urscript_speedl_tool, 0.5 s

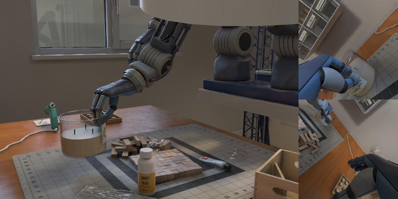R -12 57 1034, 0 100 0, -86 0 -51, 81, tips 13 -10 103, 18 89 104, 3 90 105, -11 90 102. L -119 182 679, -27 94 -22, 73 35 58, 0, tips 14 -33 104, 17 -45 105, 4 -44 104, -11 -48 102. Camera 298, 0 19 98, 100 0 0

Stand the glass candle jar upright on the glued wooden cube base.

speedl(in_tool([0.000, 0.000, 0.000, 0.00, 0.00, 0.00]), a=5) # right
rq_move(0) # right
set_thumb([0.000, 0.000, 0.000]) # right
set_index([0.000, 0.000, 0.000]) # right
set_middle([0.000, 0.000, 0.000]) # right
set_ring([0.000, 0.000, 0.000]) # right
speedl(in_tool([-0.039, 0.067, -0.029, 0.04, -0.04, -0.12]), a=5) # left
rq_move(255) # left
set_thumb([0.000, 0.000, 0.000]) # left
set_index([0.000, 0.002, -0.001]) # left
set_middle([0.000, 0.000, 0.000]) # left
set_ring([0.001, 0.002, 0.000]) # left
